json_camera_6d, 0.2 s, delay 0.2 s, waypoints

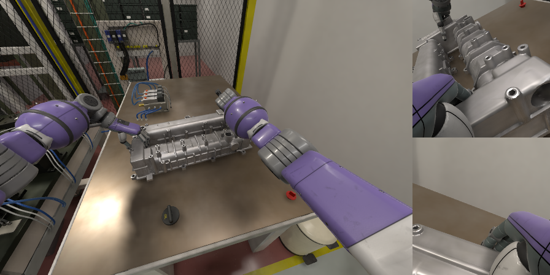R 149 -80 721, -11 47 88, 94 -23 24, 58, tips 13 3 124, 21 75 125, 3 76 124, -13 76 121. L -293 46 594, 4 83 55, -95 21 -24, 32, tips 16 -34 122, 22 -81 127, 4 -81 128, -12 -82 121. Base. Head -3 41. Camera 1389, 0 -75 -66
{"right": {"position": [0.149, -0.080, 0.721], "rotation": [-0.315, -0.854, 0.414, 0.942, -0.229, 0.245], "gripper": 0.058, "thumb": [0.013, 0.003, 0.124], "index": [0.021, 0.075, 0.125], "middle": [0.003, 0.076, 0.124], "ring": [-0.013, 0.076, 0.121]}, "left": {"position": [-0.293, 0.046, 0.594], "rotation": [0.313, 0.517, -0.797, -0.949, 0.206, -0.239], "gripper": 0.032, "thumb": [0.016, -0.034, 0.122], "index": [0.022, -0.081, 0.127], "middle": [0.004, -0.081, 0.128], "ring": [-0.012, -0.082, 0.121]}, "base": [0.000, 0.000, 0.000], "head": [-0.048, 0.714]}

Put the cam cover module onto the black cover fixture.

{"right": {"position": [0.167, -0.098, 0.705], "rotation": [-0.304, -0.855, 0.420, 0.945, -0.215, 0.246], "gripper": 0.043, "thumb": [0.019, 0.059, 0.108], "index": [0.021, 0.054, 0.119], "middle": [0.004, 0.067, 0.122], "ring": [-0.012, 0.070, 0.120]}, "left": {"position": [-0.306, 0.037, 0.579], "rotation": [0.335, 0.512, -0.791, -0.941, 0.223, -0.255], "gripper": 0.018, "thumb": [0.020, -0.067, 0.104], "index": [0.020, -0.043, 0.115], "middle": [0.005, -0.057, 0.120], "ring": [-0.013, -0.074, 0.121]}, "base": [0.000, 0.000, 0.000], "head": [-0.048, 0.714]}
